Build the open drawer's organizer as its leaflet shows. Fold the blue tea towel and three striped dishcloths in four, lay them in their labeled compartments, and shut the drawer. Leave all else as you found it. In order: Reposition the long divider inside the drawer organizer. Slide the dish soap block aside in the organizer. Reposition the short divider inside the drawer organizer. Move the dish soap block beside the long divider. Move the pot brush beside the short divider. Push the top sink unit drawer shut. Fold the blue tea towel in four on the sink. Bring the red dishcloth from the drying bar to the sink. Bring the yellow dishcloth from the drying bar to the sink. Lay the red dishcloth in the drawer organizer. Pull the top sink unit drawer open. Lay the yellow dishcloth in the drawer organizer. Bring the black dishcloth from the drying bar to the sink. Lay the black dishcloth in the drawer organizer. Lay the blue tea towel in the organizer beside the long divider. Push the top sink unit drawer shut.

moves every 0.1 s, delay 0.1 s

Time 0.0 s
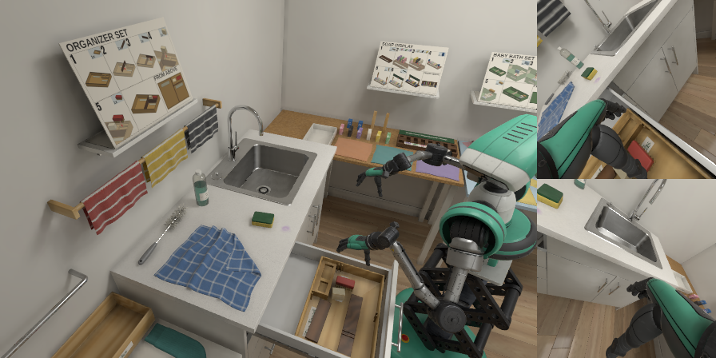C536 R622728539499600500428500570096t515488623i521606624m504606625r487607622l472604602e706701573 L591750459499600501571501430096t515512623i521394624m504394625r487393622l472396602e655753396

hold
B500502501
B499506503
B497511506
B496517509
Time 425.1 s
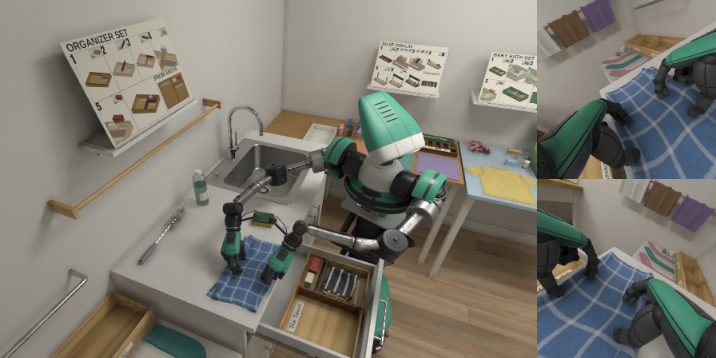C536 R475751447523597490475496403049t515515625i523579625m506579625r490540566l479539559e511712547 L502750438476597511551503586050t515485625i524421625m506421625r490460566l479461560e611712438

Rt500513498i500494499m500493499r500500497 Lt500484497i499508499m500508498r500500497
Rt500510498i500494499m500494499r500500497l501501497 Lt500489498i500507499m500508499r500500497l501500497
Rt499503500i500497500m500496501r500500497 Lt500497500i500503500m500504501r500500497
Rt500499501r500500497l500500498 L500503500t500502501r500500497l501499498
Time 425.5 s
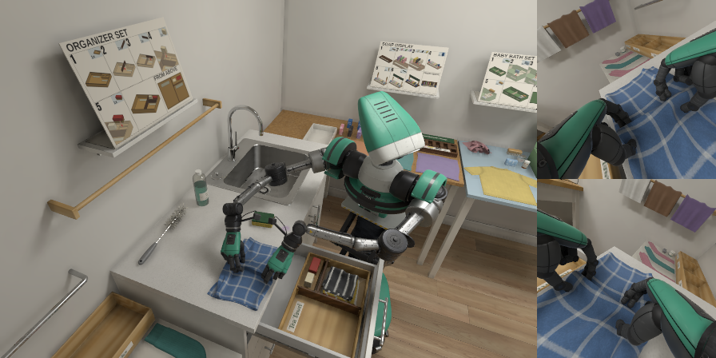C536 R475752447523597490475496403028t516529623i523571625m506571623r490540562l479539556e511713547 L502750438477597511551503586025t516469622i523430624m507429623r490460563l479461556e611712438

Rt499497501r500500497l500500498 Lm500501501r500500497l500500498
R499505501r500501498l500501499 Lt499504501r499499498l500499499
Rt500498501r500501500 L500504500r499498500
Rt500498501r500501502l500500502 Lt499503501l500500501
Rt499497501m500500501r500500503 Lt500503501m499500501r500500502l500500502
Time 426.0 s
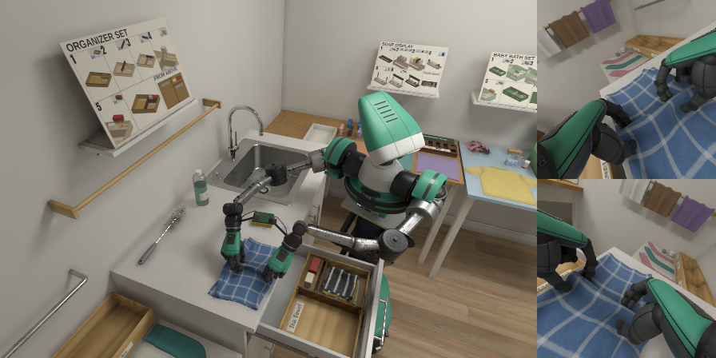C536 R475752447523597489475495403027t516528623i523569625m506569624r490541559l479540554e511713547 L502750438476597510551503586025t516471623i523431625m507430624r490459559l479460554e611712438

L500505500t500504501i501499501
Rt499495501i500502501m500502501r500500502l500500502 Lt500505501i501498501m499498501r500500502l501501502
Rt499493501i500503501m500503501r500499503 L500505500t499507501i500496500m500497501r500499503l501502503
Ri500503501m500504501r500499503l500500502 Lt499507501r500499503
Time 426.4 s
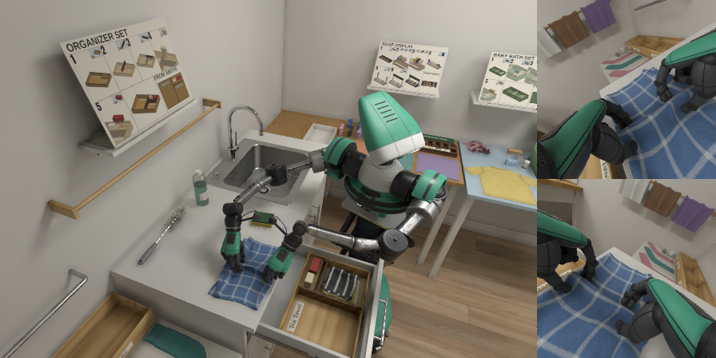C536 R475751447523597489475495403029t516527624i523571625m507570624r490541563l479540556e511713547 L502750438476597510551503586028t516473624i524430625m506430624r490459562l479460556e611712438

Rt499493500i500502500l500500502 L500504500t499507501m500496501r500500502l500500502
Rt499493500m499504501r500500502 Lt499507500r500500502
Rt499493500m499504501 Lt498507500m500496501r500501501l500500501
R500505500l501499501 Lr500501501l500500501
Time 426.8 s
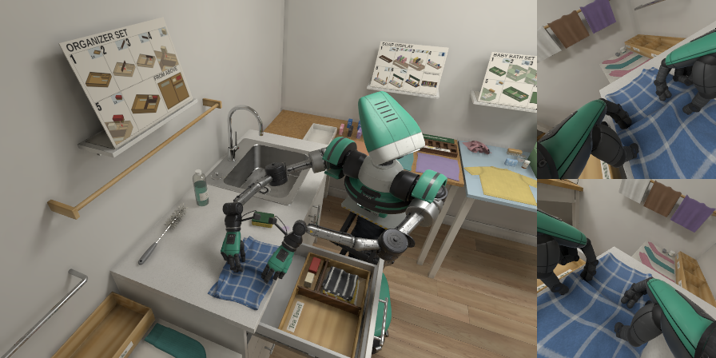C536 R475751447523597490475495403036t516522624i523573626m506572624r491540566l478540559e511712547 L502750438476597511551503586036t516478624i523427625m507428624r490459565l479461559e611712438

Rt499502500i500498500m500501501 Lt499499500m500499501
Rt500509499i500495499m500497500r499500498l500500499 L500505499t500491499i500503500m500503500r500500499l500499499
Rt501516498i500493499m500494499r500500497l500500497 Lt501484497i500506499m499506499r500500497l501500497
Rt501516496i499493498m500493498r500500497 Lt501483497i500507499m499507499l501500497
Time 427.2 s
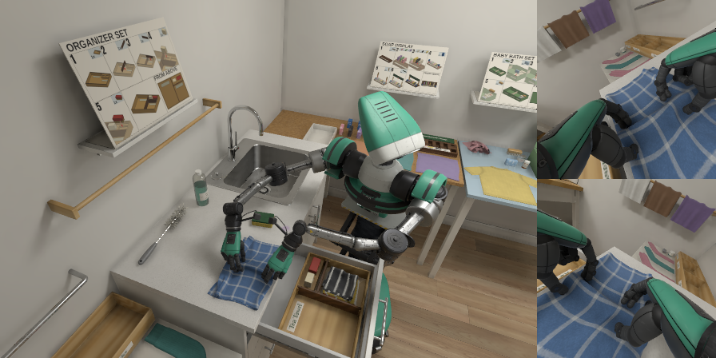C536 R475751447523597490475495403031t516525624i523570625m506571624r490540565l479539559e511712547 L502750438476597511551503586032t516475623i523429625m507428624r490459565l479461559e611712438

Rt501513497i499494499m500493499r500500497l501501497 Lt501488497i500506499m499507499r500500497l501499497
R499504501t500505499r500500497 Lt500493498i500505499m500506499r500500497l501499497
R499504502t499498501i500499500m500498501r500500497l501501498 Lt499499500i500502500m500504500
Rt499495502i501500501r500500497l500500498 Lt499504502i500500501m500501501r500500497l500500498
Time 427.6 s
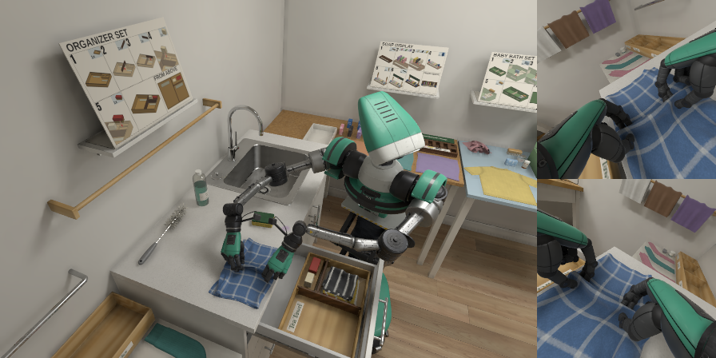C536 R475752447523597489475495403010t516539621i523563624m507564623r490540561l479540555e511713547 L502750438476597510551503586009t516461620i523437624m506436623r490460561l479460555e611712438

R499505501t499494502i501501501m500500502l500500498 Lt499505503l500500498
Rt499495502m499500502r500501498 L500504500t499505502i500499501m500499502r500499498
Ri500501500r500501500 Lt500504501
Rt500496501i500502500m500502501r500500503l500500502 Lt500506501i500498500m500498502r500500502l500500503
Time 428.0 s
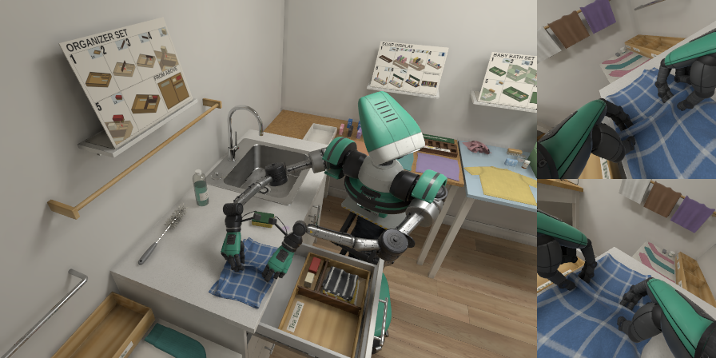C536 R475752447523597489475495403016t515532623i523564625m506564624r491540559l479540553e511713547 L502750438476597510551503586014t515465623i523435625m507436623r490459558l479460553e611712438

Ri500501501m500502502l500499506 Lt500505502i500500501r500501506l500501503
Rt500497501 Lt499505502l500501506
Rt500498501i500501501m500503502r499500505l500499504 Lt499502501i500499500r500500505
Rt500506499i500497499m500499500r499500503l500500501 Lt500495499i500504499m499502500r499500502
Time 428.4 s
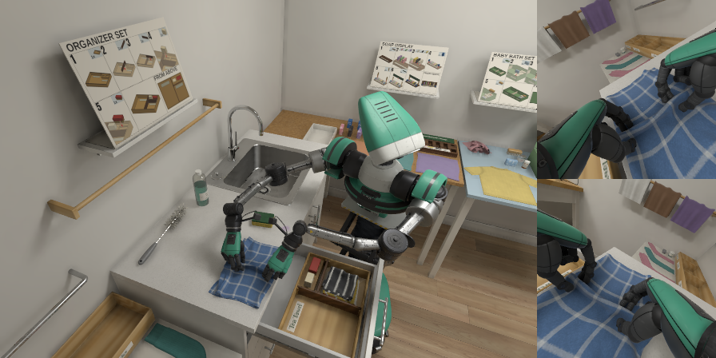C536 R475751447523597489475495403020t515530624i523565626m506564624r491540562l479539558e511713547 L502750438476597510551503586018t516468624i523435626m507436624r491460564l479461557e611712438

Rt501513497i499494498m500496499r500501499l500500498 Lt500489497i500506498m499505499r499499498l500499498
R499506501t501515496i499493498m499494499r500500497l501500497 Lt501488496i499507498m499506499r500500497l501500497
R499505501t501511496i499495498m499494499r500500497l501501497 Lt501489496i499506498m500506499r500500497l501499497
Rt500507498i500496499r500500497l501501498 Lr500500497l501499498
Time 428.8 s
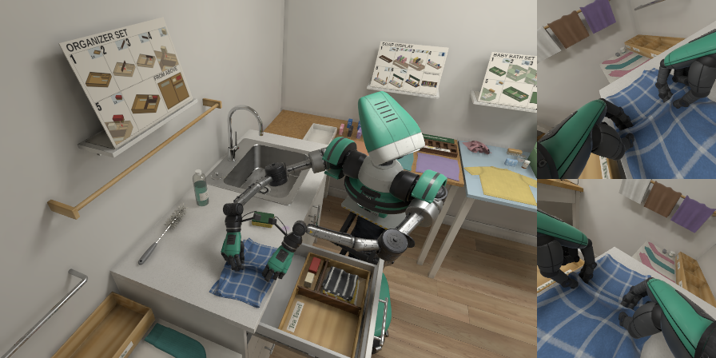C536 R476752447523597489475495403003t516543621i523559624m506560623r490540562l479539557e511713547 L502750438476597510551503586002t516458621i523441624m506440623r490460563l479461556e611712438

R498505502t500505498m500496499l501501498 Ll500500498
Rt500505498r500501497l500500498 Lt500495499m499503500r500500497l500500498
Rt500506498i500496499m500496500l500500498 Lt500494498i500504499l500500498
Rr500501497l500500498 Lm499504499r500499497l500499498
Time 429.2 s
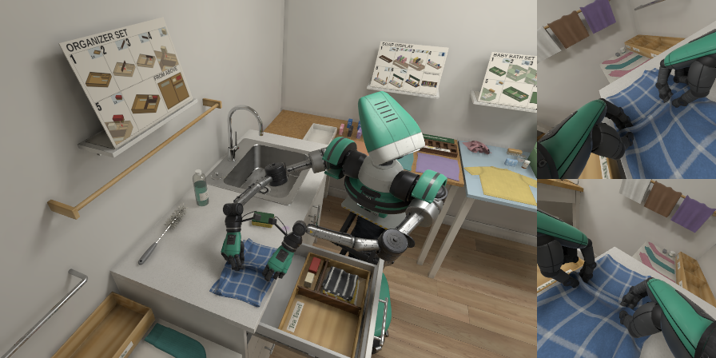C536 R475752447523597489475495403000t517544621i523559624m507559622r490541559l479540554e511713547 L502750438476597510551503586001t516457621i523441624m506441623r490460559l479460554e611712438

Ri499496499l500501498 Lm500504499l500499498
Rt500507498i499495499m499495499 Lt500494498i499505499
Rr499501499l500501499 Lr500499499l500499499
Rl500501499 Lt500493498
R498506502t500508497i499494498m499495499r500501499 L500505499m499504499r500499499
Li499505498m499505499r499499499
Lt500492497
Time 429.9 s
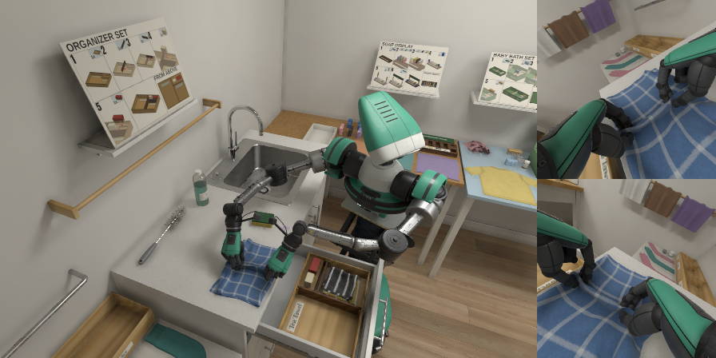C536 R476752447523597489475495403000t517544622i523558624m506558623r490542556l478542551e511713547 L502750438476597510551503586000t516457621i523442624m506442623r490458556l478458551e611712438

Rm500495499
hold
R498506502
R498504502 L501503500
R498502502 L501501500
R498498501 L500497499
R499494501 L500493499i500506498
R499489501t500509496 L500489500
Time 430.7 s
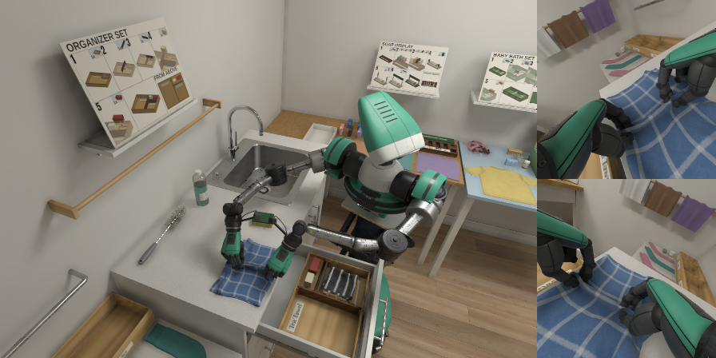C536 R475751447523597490475496403000t517543622i523558624m506557624r490543556l478542551e511712547 L502750438477597511551503586000t516457622i523441624m506442624r489457556l478458551e611712438

R500486501i499493498 L501486500m500505498
R500484501m500495498 L501485500
R500483500 L501483500
R500482500 L500482500
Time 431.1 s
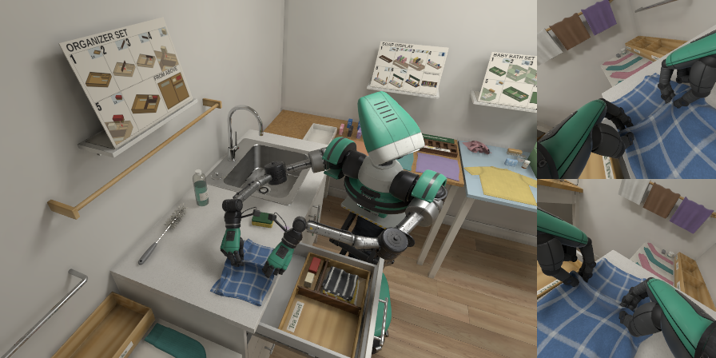C536 R475746448523597490475496403000t517543622i523558625m506556624r490543556l478542551e510711547 L502745438477597511551503586000t516457622i524442624m506442624r489457556l478458551e610710437

R500480500 L500480500
R500479501 L500479500
R501478500 L500478500
R501478500 L500478499
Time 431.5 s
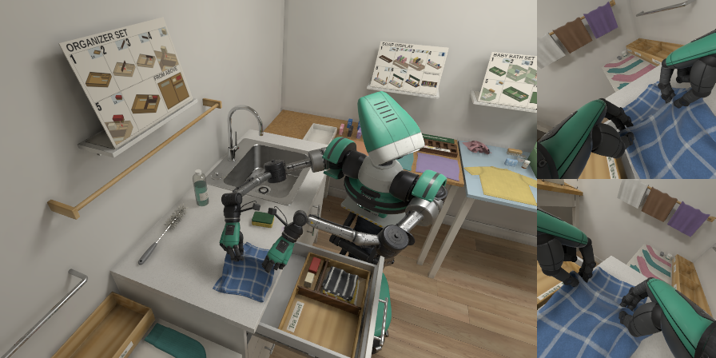C536 R475738447523597490475496403000t517543622i523558625m507556624r490543556l478542551e510708547 L502736438477597511551503586000t517457622i524442624m506443624r489457556l478458551e609706437

R500478500 L501478499
R500478500 L500478499e498486500
R500478501 L500478499
R500477501 L500477499
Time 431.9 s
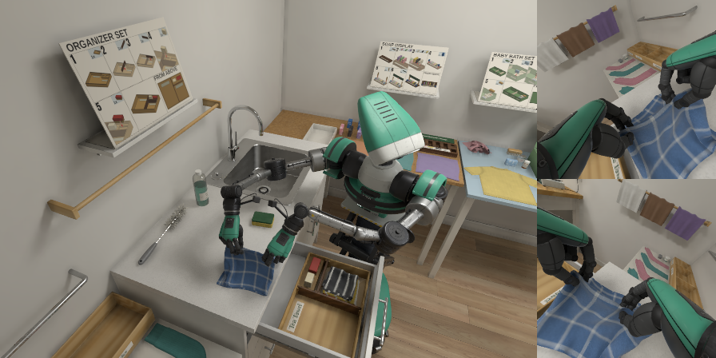C536 R475729447523597490475496403000t517543622i523557625m507556624r490543556l478542551e510704545 L502727438477597511551503586000t516457622i524442624m506443624r489457556l478458551e608702438

R500476500 L501476500499500500500
R500476500499500500500 L501476499498500501500e499485500
R500476500 L500475499498500501500e500480500
R500475500499500500500e500486498 L500475498498499501500e500479502
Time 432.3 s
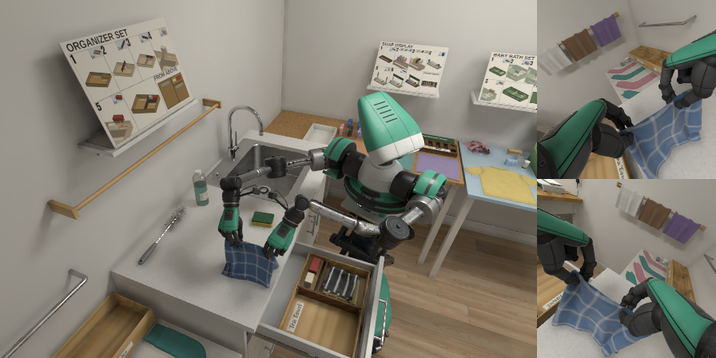C536 R475719447523597489475495403000t517543622i523558625m507556624r490543556l478542551e510700544 L502718437476597509551504586000t517457622i524442624m506443624r489457556l478458551e608696438

R499476500498500501500 L501476499e500481502
R499478500 L501478499498500500500e501482502
R499484500499500500500 L501483499498500500500e500483502
R499489500 L500489499e503487501
